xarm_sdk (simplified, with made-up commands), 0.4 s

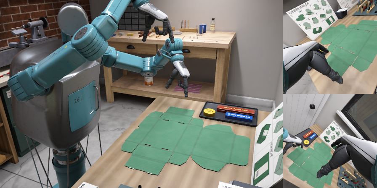R 496 79 364, 0 0 -100, 100 0 0, 72, tips 15 -12 123, 15 105 124, 6 44 74. L 532 217 100, -20 -26 -95, -91 40 8, 72, tips 15 12 123, 15 -105 124, 6 -43 74. Base. Camera 853 -833 563, -40 83 -40, 91 42 -4
right.set_servo_cartesian([495.9, 79.0, 364.1, -179.9, 0.1, 90.1])
right.set_gripper_position(637)
right.move_thumb(15.1, -12.3, 123.0)
right.move_index(15.2, 105.4, 123.7)
right.move_middle(6.1, 44.0, 74.0)
left.set_servo_cartesian([532.1, 217.2, 99.8, 175.0, -18.4, -112.0])
left.set_gripper_position(634)
left.move_thumb(15.2, 12.3, 123.0)
left.move_index(15.2, -105.4, 123.7)
left.move_middle(5.8, -43.1, 74.0)
base.move(0.0, 0.0, 0.0)

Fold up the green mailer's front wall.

right.set_servo_cartesian([495.5, 78.8, 364.4, -179.9, 0.0, 90.1])
right.set_gripper_position(633)
right.move_thumb(15.0, -12.0, 123.1)
right.move_index(15.1, 105.7, 124.2)
right.move_middle(6.5, 43.4, 74.7)
left.set_servo_cartesian([547.8, 141.7, 118.8, 179.5, -9.4, -127.3])
left.set_gripper_position(636)
left.move_thumb(15.1, 12.0, 123.1)
left.move_index(15.1, -105.7, 124.2)
left.move_middle(6.1, -43.7, 74.3)
